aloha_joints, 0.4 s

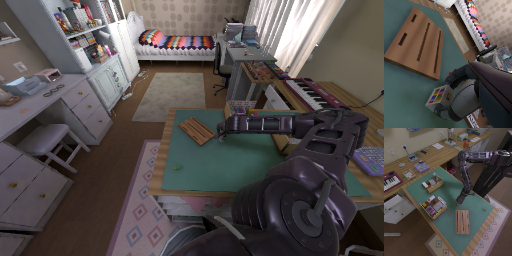R joints 103 96 -131 117 33 -53 66, 369 -457 76, -8 -16 -98, 92 -40 -1, 33, tips 12 15 104, 20 60 106, 5 60 105, -8 36 47, -18 35 43. Torso joints 666. Base. Head -38 46. Camera 114 -53 602, 55 -43 -72, -62 -79 0
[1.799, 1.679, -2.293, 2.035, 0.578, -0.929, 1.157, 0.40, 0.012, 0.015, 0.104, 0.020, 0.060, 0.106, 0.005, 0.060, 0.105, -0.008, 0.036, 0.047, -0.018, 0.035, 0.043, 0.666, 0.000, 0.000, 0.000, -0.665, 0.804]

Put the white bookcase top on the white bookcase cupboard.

[1.664, 1.791, -2.099, 2.068, 0.614, -1.062, 1.231, 0.23, 0.013, 0.029, 0.101, 0.019, 0.053, 0.104, 0.005, 0.053, 0.102, -0.008, 0.035, 0.047, -0.018, 0.035, 0.043, 0.665, 0.000, 0.000, 0.000, -0.665, 0.804]
